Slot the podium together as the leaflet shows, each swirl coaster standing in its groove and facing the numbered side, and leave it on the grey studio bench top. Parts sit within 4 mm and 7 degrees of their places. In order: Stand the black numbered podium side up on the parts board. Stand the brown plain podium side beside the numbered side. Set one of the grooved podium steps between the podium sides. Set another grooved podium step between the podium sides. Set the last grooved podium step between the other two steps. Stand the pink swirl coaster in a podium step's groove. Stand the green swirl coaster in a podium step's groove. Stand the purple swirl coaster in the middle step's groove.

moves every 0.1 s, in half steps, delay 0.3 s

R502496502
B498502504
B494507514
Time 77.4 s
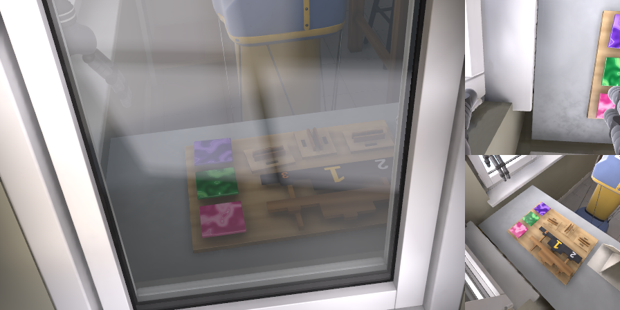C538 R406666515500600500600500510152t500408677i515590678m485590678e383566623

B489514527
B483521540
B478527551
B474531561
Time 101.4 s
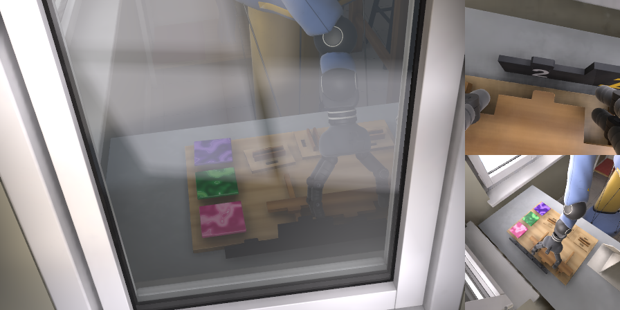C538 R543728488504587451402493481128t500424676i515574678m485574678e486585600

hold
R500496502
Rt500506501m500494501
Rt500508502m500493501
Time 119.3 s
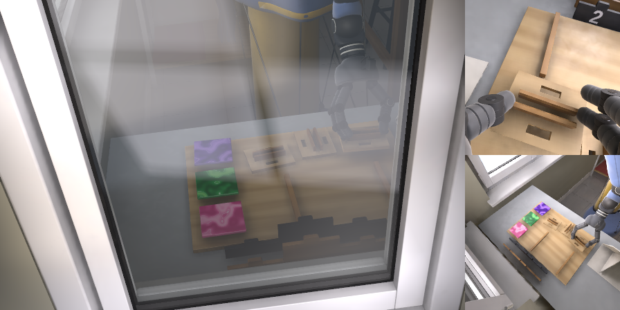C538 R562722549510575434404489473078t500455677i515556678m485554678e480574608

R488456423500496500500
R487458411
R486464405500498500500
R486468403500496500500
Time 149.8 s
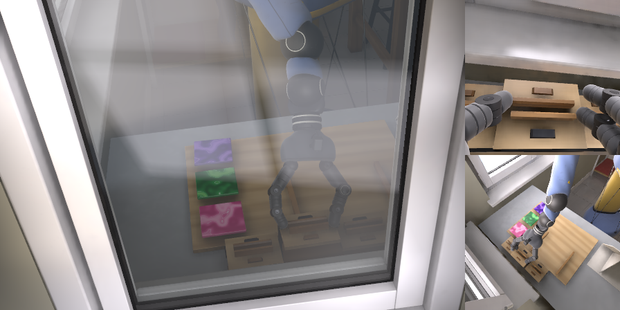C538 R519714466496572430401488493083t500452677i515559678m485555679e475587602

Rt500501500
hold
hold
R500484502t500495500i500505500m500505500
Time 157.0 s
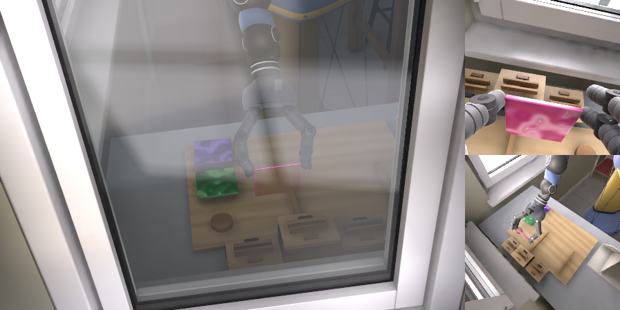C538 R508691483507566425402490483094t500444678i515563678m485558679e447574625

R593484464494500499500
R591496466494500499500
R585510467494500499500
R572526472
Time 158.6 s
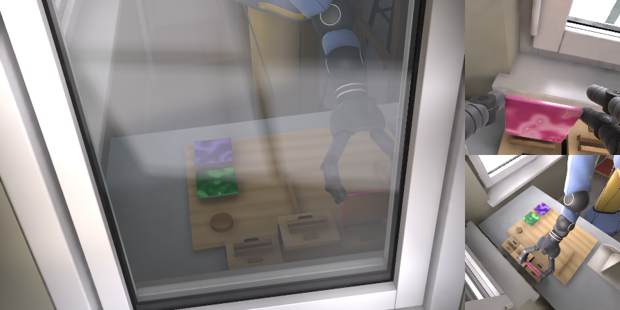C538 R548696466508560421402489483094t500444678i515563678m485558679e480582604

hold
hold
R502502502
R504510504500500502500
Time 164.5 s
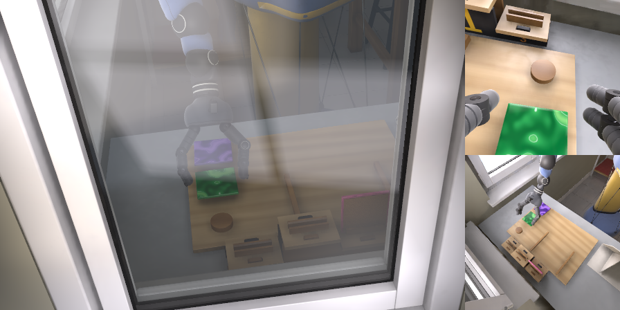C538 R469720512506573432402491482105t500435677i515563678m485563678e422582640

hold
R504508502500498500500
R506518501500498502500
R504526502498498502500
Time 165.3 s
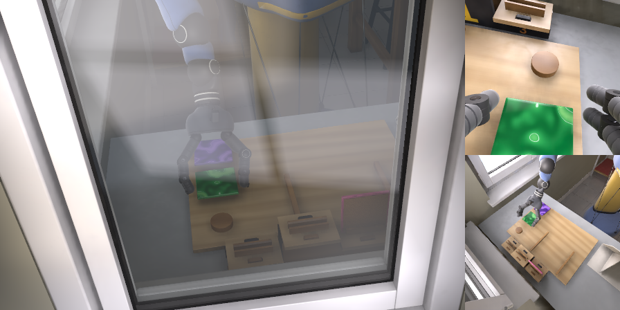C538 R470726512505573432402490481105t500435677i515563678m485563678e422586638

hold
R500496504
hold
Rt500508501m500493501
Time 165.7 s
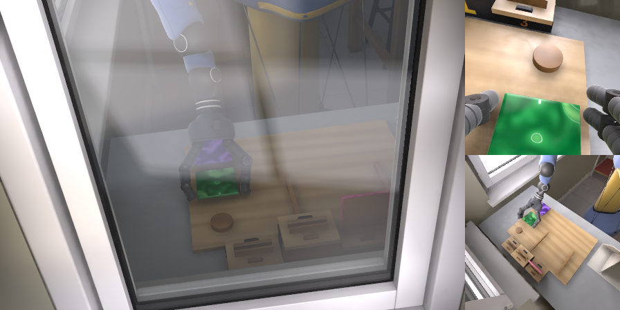C538 R470731511505573432402490481105t500435677i515563678m485563678e421590636

hold
Rt500508501m500493501
Rt500508500m500493500
Rt500508500m500493500
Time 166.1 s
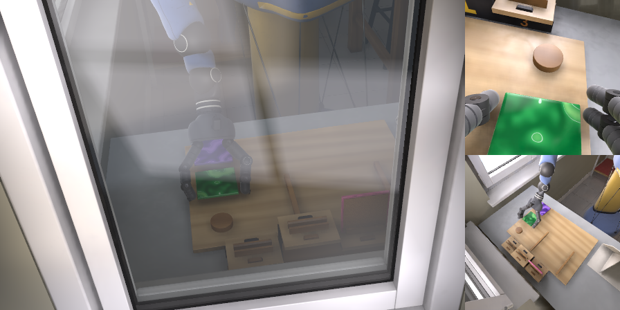C538 R470731512505573432402490481104t500437677i515563678m485562678e421590636

hold
hold
hold
hold
hold
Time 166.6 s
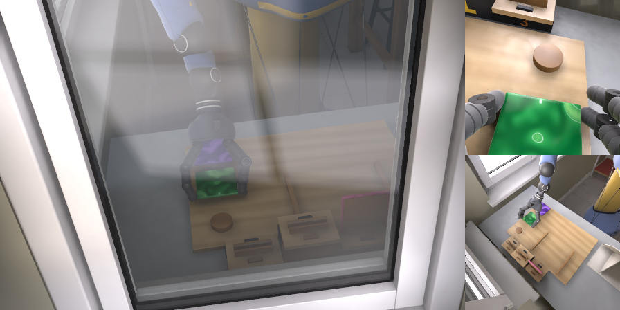C538 R470731512505573432402490481095t500443678i515563678m485558679e421590636

R500484504
R499470508
R499452512
R500440518500498500500
R499436526
R498440534
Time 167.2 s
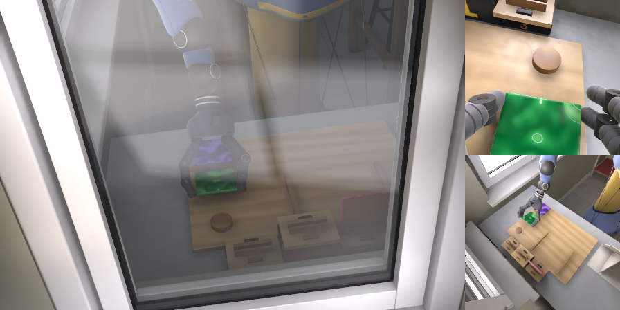C538 R470727512505573432402490481095t500444678i515563678m485558679e421587637

R496448543
R495454547
R495454551
R497454549
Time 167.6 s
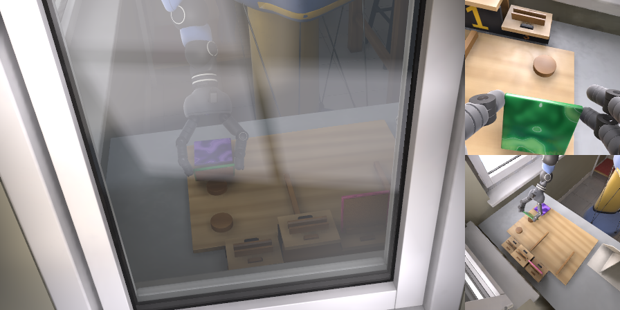C538 R469715518506573432402490481095t500444678i515563678m485558679e423576645

R496462539
R497472526
R499486514
hold
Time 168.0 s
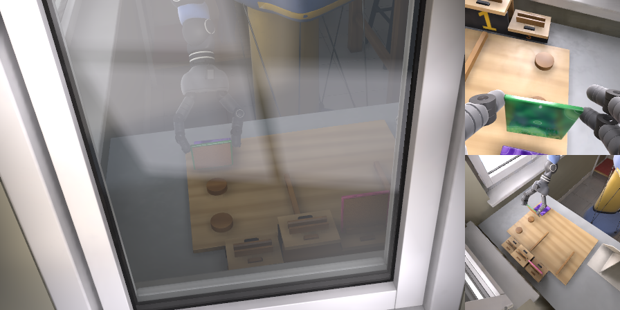C538 R468706528506573432402489481095t500444678i515563678m485558679e424566654

hold
hold
R503492494
R508490479498500500500
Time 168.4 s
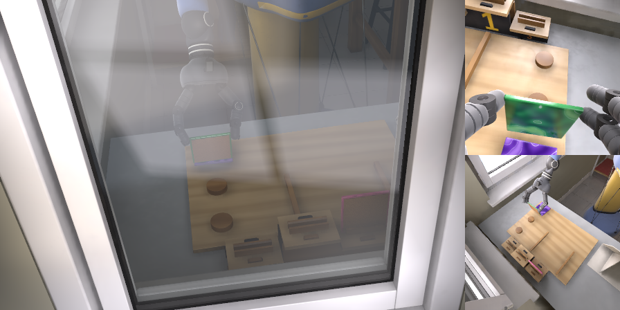C538 R468704530506573432402490480095t500444678i515563678m485558679e424563658

R515490454496500500500e508522463
R523490433494500501500
R528488419494500499500
R529484411494500499500
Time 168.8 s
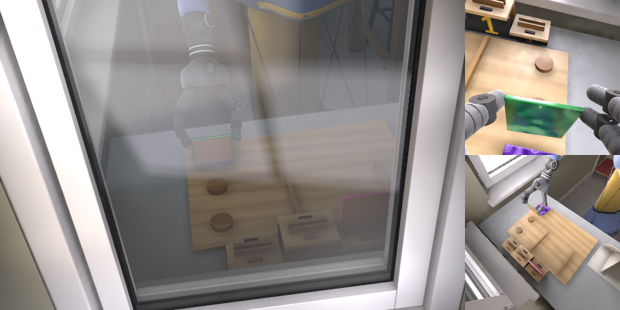C538 R469703527506572431402489481095t500444678i515563678m485558679e424564657

R531482408492502499500
R531480408492502499500
R531482410492500499500
R531482410490500499500
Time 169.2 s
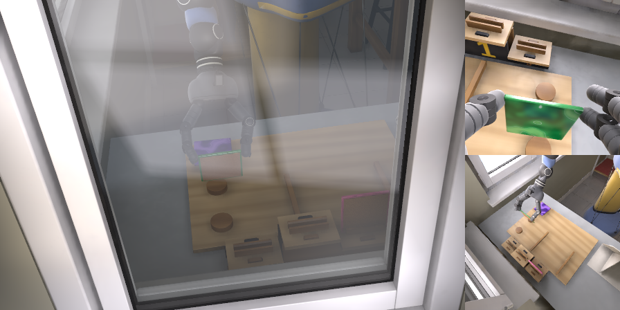C538 R475701508506570429402489481095t500444678i515563678m485558679e427570646

R531482408490500499500
R529484411492500499500
R529484411492500499500
R527488417492500499500
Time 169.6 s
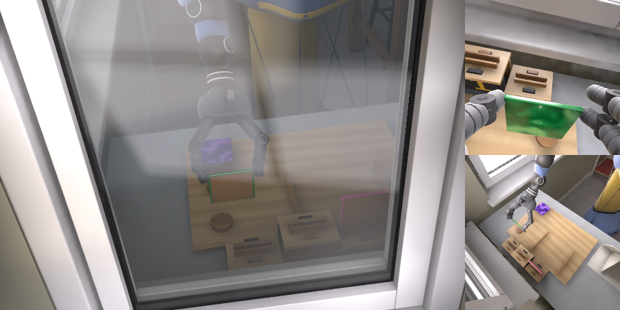C538 R482699487506566425402489482095t500444678i515563678m485558679e430580634

R525494429492500499500
R520502444492500499500
R513510468
R505512491
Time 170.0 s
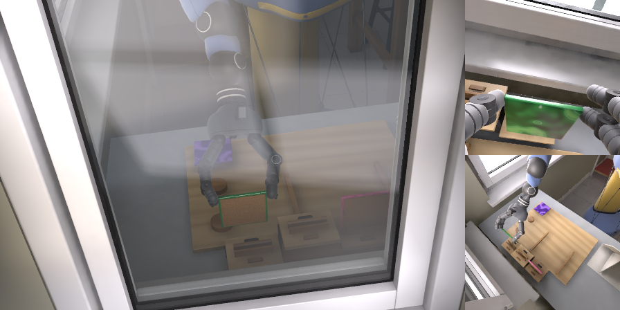C538 R487697467507563422402489483095t500444678i515563678m485558679e438587622

R500506502
R500498504
hold
hold
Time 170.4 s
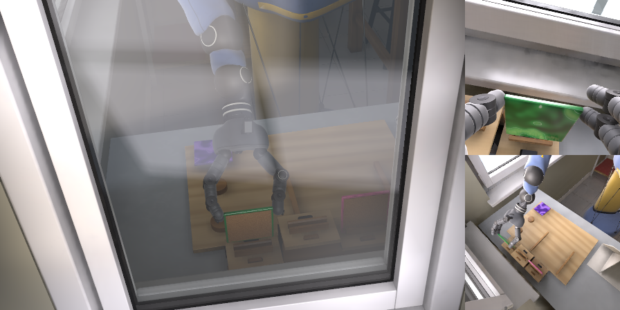C538 R489700461507561421402489483095t500444678i515563678m485558679e442592617

R504502504
R506508503
R504512504
R502512504
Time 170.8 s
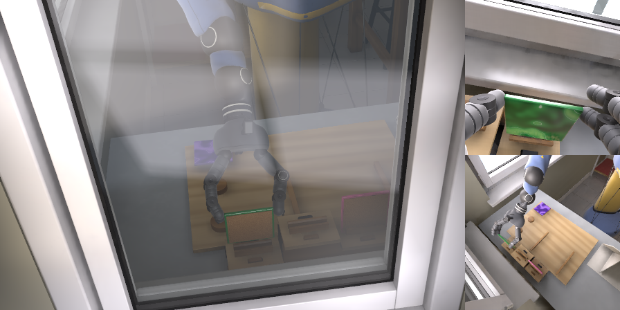C538 R490700461507560420402489483095t500444678i515563678m485558679e442592616

R501510506
R499506508
R499506510
R499506512
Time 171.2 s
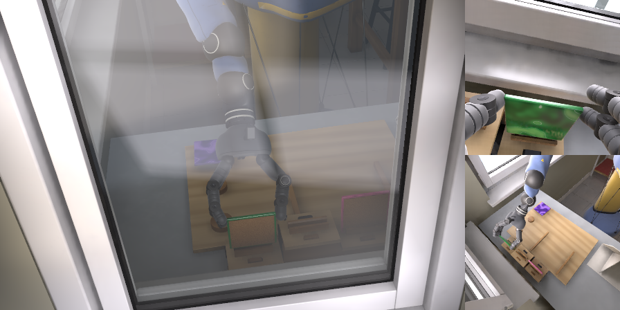C538 R491704461507560420402489483095t500444678i515563678m485558679e443594615

R499504514
R499502512
R501502510
R501500508
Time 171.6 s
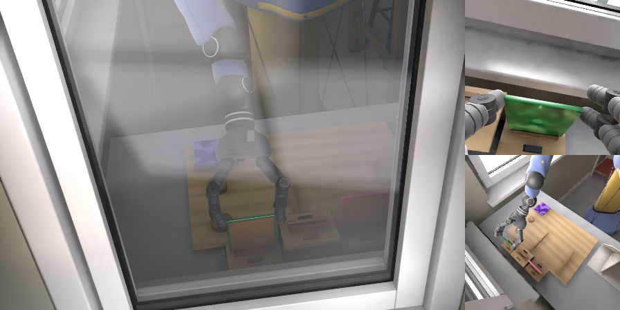C538 R490706462507560420402489483095t500444678i515563678m485558679e442595615

hold
R498496504
R500494504
hold
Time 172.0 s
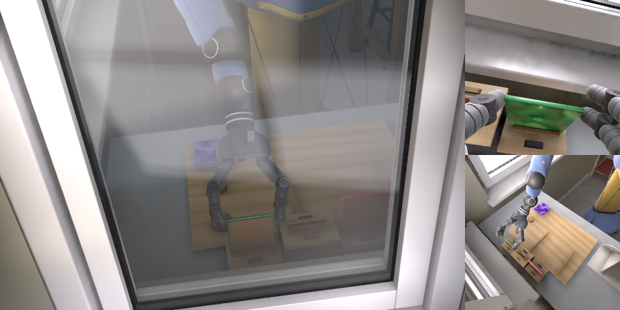C538 R490707464507560420402489483094t500444678i515563678m485558679e441595616

hold
Rt500492500m500508500
Rt500489500m500511500
Rt500486499m500513499
Rt500493499m500506499
Rt500500499m500499499
hold
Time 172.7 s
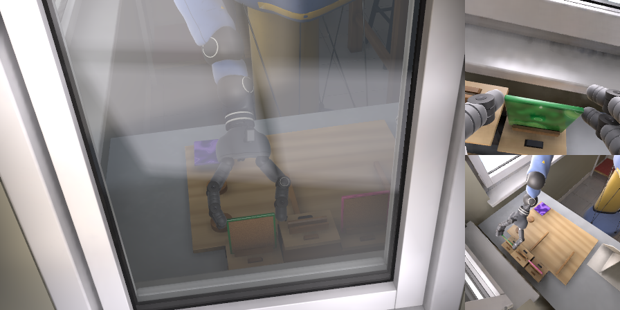C538 R490707464507560420402489483103t500439678i515563678m485564679e441595616

Rm500497500
hold
hold
hold
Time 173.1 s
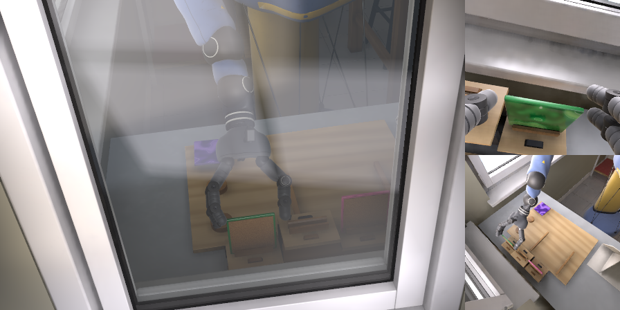C538 R490707464507560420402489483109t500434677i515563678m485568678e441595616

R500484504i500499500m500499500
R499472506t500504500i500496500m500496500
R493466525502500500500t500501500i500499500m500499500
R487468548t500505500i500497500m500495500
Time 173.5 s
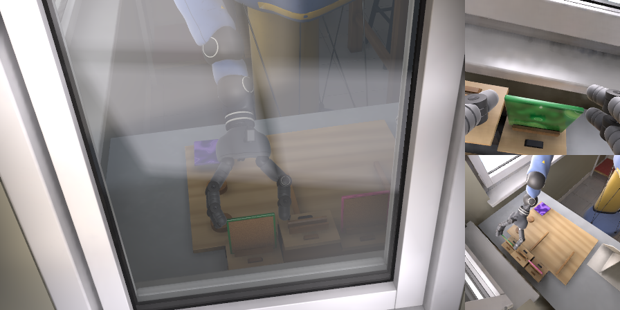C538 R490707464507560420402489483108t500435677i515563678m485567678e441595616

R480480575504500500500t500498500i500503500m500499500e480464536
R473496591506502501500t500498500e480458540
R470508600508502501500e474466543
R469516604508502501500i500501500
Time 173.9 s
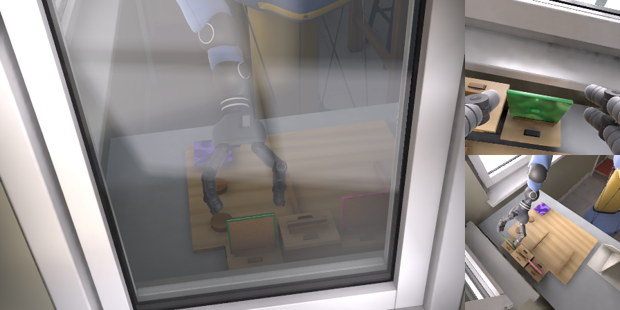C538 R488701471507561421402489483102t500438677i515561678m485563678e438590621

R469518604508500501500
R469518606510500501500
R469520606510502501500
R469520606508502501500
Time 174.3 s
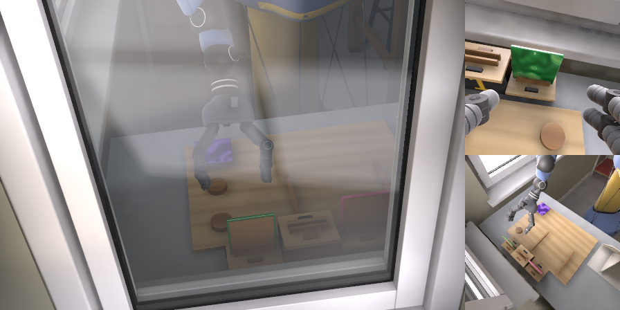C538 R482704492506565424402489484106t500435677i515563678m485563678e432580631

R469520606508502501500
R469518604508502501500
R468522602508500501500
R470526598508500501500
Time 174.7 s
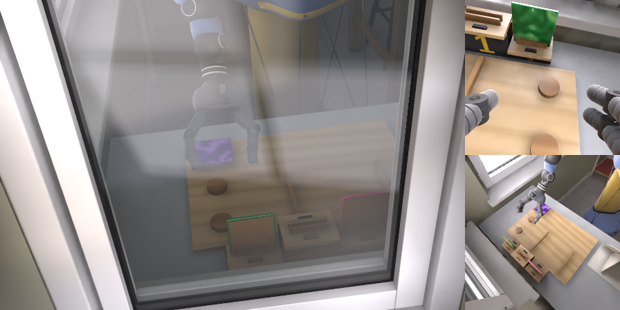C538 R475709514505569428402490484106t500435677i515563678m485563678e428572643

R475532585508502501500
R479538571506502499500
R488536541504500500500
R494530519
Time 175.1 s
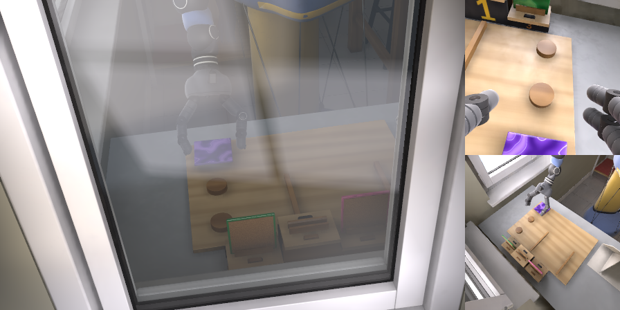C538 R468714535504573431402490484106t500435677i515563678m485563678e425566652

R499518506e500514482
Re503506488
hold
hold
